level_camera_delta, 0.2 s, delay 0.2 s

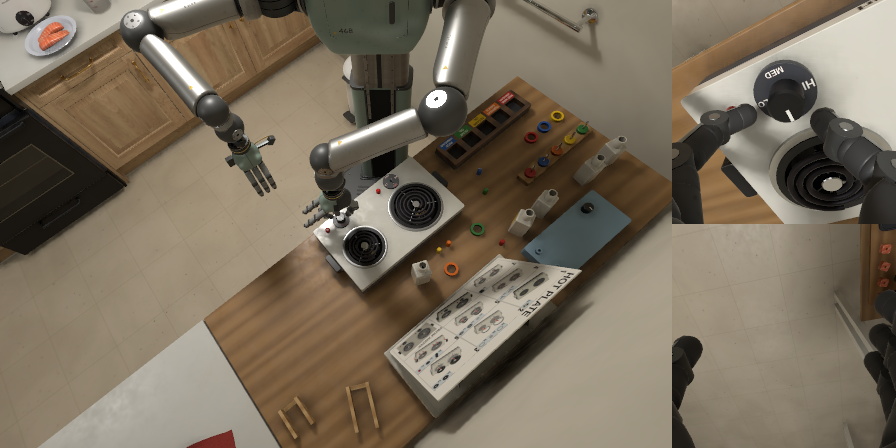R -385 1022 632, 0 100 0, 52 0 -86, 115, tips 0 -67 145, 23 66 147, 0 66 147, -23 66 147. L -135 1087 505, -2 100 -1, 99 2 14, 36, tips 0 28 145, 23 -103 129, 0 -26 146, -23 -103 129. Base. Camera 1204, -12 91 40, 99 13 0

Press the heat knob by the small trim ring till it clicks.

R500500500500500500501t500500500i500499500m500501500r500499500 L500517499501500499501t500500500i500500500m500500500r500501500 B500500500
